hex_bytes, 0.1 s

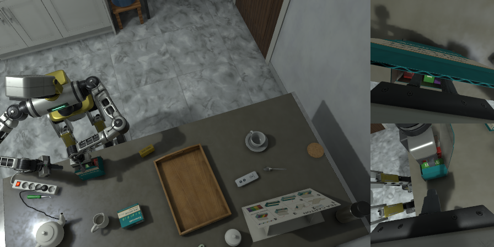R -796 1648 539, 55 82 16, 28 0 -96, 0. L -666 1710 563, 3 100 -8, -96 0 -28, 37. Base. Camera 1784, -4 90 44, 100 4 0

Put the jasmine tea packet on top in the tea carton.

800800800800800800FEF80D75D70A7F37FF8715C1800800800
